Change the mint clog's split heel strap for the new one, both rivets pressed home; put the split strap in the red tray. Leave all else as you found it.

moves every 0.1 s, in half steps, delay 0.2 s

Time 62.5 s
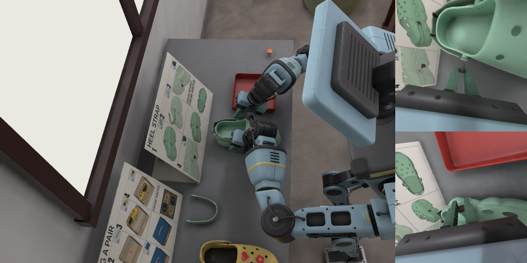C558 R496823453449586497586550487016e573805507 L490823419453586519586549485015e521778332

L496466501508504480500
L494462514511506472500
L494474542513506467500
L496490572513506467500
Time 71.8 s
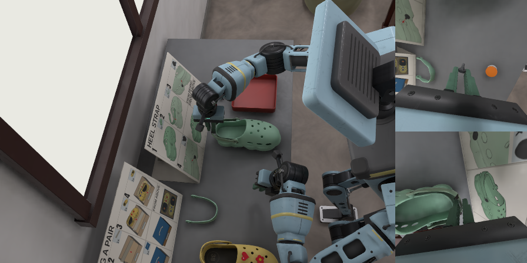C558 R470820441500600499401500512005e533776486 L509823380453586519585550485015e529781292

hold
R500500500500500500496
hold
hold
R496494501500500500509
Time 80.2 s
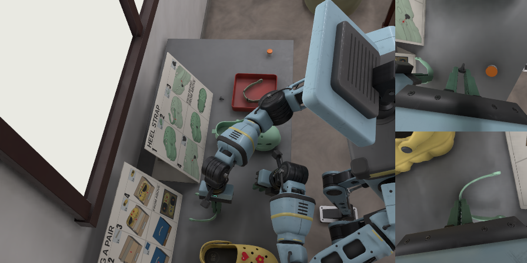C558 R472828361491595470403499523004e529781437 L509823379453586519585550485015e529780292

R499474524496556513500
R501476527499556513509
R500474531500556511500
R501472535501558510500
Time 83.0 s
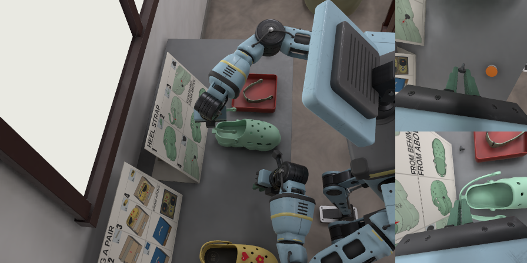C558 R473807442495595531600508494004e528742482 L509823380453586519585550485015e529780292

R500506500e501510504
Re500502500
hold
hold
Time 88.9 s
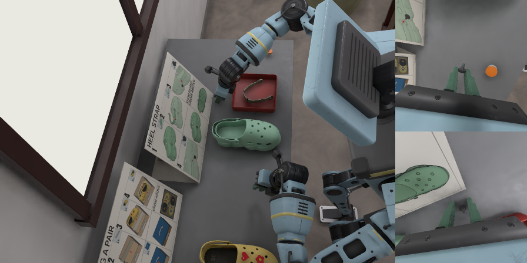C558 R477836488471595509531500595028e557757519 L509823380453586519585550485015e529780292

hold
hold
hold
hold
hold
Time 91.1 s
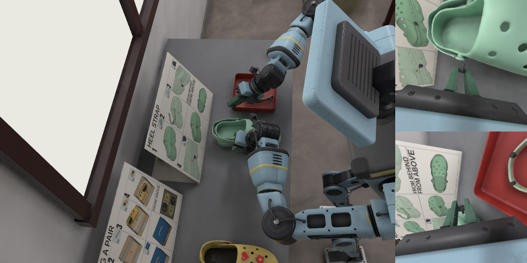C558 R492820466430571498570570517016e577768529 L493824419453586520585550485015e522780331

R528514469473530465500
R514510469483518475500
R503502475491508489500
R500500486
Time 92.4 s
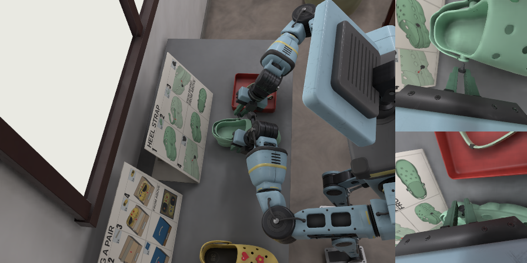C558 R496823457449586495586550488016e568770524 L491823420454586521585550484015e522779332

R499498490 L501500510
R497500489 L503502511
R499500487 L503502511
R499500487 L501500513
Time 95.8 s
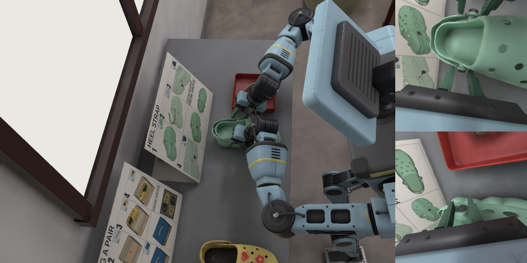C558 R495823453449586496586550489030e564772521 L492823424453586521585550483030e522779336

R516476518497498500520 L507480479497502500520
R518460530492490500500 L508464472499508501500
R520450537486484500500 L508452469500516500500
R520448542480480500500 L508446466500520500500
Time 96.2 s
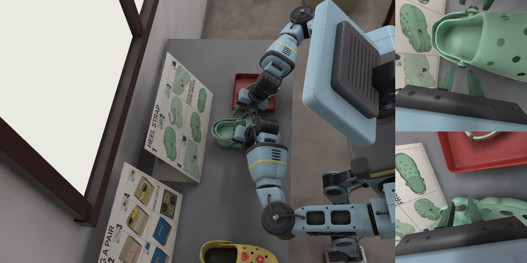C558 R498819456449586494586550490044e570768526 L493819421453586521584550481040e521777331

R520450540479480501500 L508448469500520500500
R514458531482484501500 L506458475499518499500
R510472521489490500500 L503472483499512499500
R503488511494496500500 L500488492
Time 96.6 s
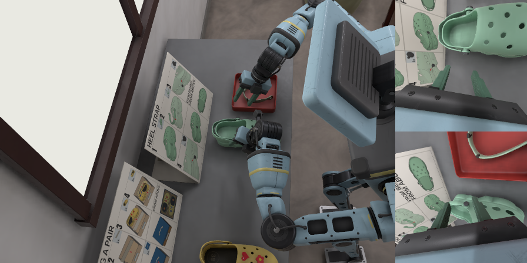C558 R502806465451583473587550495050e587759533 L495807413457586528580550468050e519772322

hold
R500500500
hold
hold
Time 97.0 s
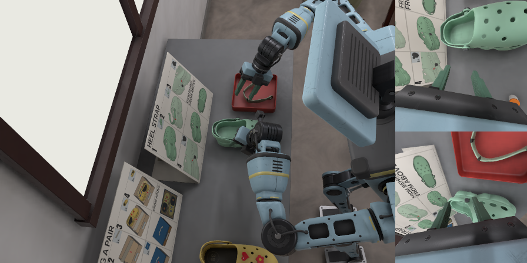C558 R503805466451582469587550495050e589758533 L495805412458586529580550466050e519771320

hold
hold
hold
hold
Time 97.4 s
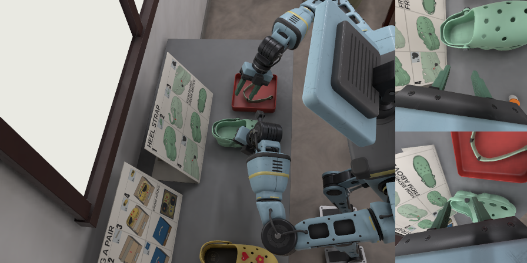C558 R503805466451582470587550495050e589758533 L495805412458586528580550466050e519771320

hold
hold
hold
hold
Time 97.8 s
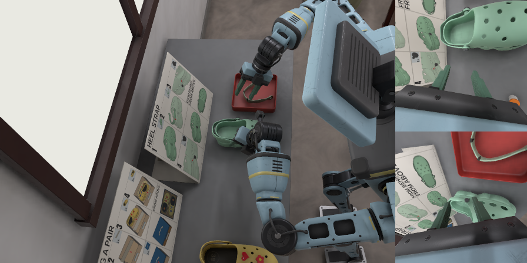C558 R503805466451582470587550495050e589758533 L495805412458586528580550467050e519771320

done
